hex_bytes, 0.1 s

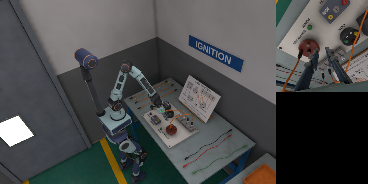R 77 1365 1205, 30 95 2, 2 -3 100, 27. Base. Camera 1518, -9 65 76, 99 14 0

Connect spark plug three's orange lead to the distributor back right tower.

93184F83C8258DE8A0CE7800800800
